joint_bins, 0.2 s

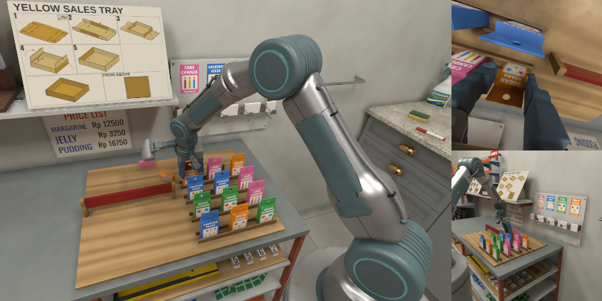R joints -18 40 96 -13 31 38, 643 171 889, 24 -4 -97, 17 99 0, 54. Torso joints 168. Base. Camera -40 434 1507, 69 -44 -57, -49 -87 7

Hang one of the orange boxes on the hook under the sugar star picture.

129 119 126 132 139 122 149 128 128 128 128
